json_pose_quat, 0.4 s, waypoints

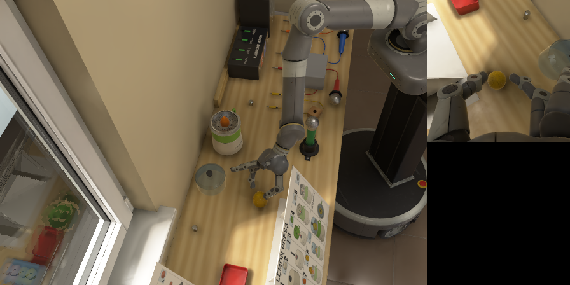R 700 155 91, 57 24 -79, 42 -91 2, 45, tips 0 -35 176, 30 125 157, 0 33 178, -30 125 157. Base. Camera 998 915 1595, -11 -56 -82, -93 34 -11
{"arm": {"position": [0.700, 0.155, 0.091], "rotation": [0.061, -0.922, -0.206, -0.321], "gripper": 0.045, "thumb": [0.000, -0.035, 0.176], "index": [0.030, 0.125, 0.157], "middle": [0.000, 0.033, 0.178], "ring": [-0.030, 0.125, 0.157]}, "base": [0.000, 0.000, 0.000]}

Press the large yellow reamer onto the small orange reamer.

{"arm": {"position": [0.700, 0.155, 0.033], "rotation": [0.061, -0.923, -0.206, -0.320], "gripper": 0.071, "thumb": [0.000, -0.048, 0.176], "index": [0.030, 0.124, 0.157], "middle": [0.000, 0.046, 0.178]}}
